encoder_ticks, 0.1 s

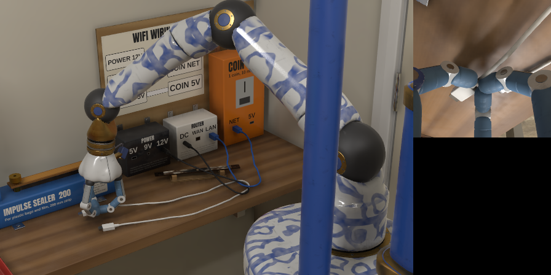R joints -19 51 33 87 -28 46 -131, 462 370 22, -1 11 -99, -98 -18 -1, 4, tips 0 -14 132, 3 3 131, -9 7 131. Torso joints 501. Base. Camera -832 681 790, 83 -37 -41, -41 -91 -2
1836,2631,2423,3039,1728,2571,561,4,0,-14,132,3,3,131,-9,7,131,501,0,0,2048

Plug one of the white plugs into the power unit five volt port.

1846,2549,2409,3081,1762,2566,666,0,0,-10,130,-1,0,128,-6,4,129,501,0,0,2048
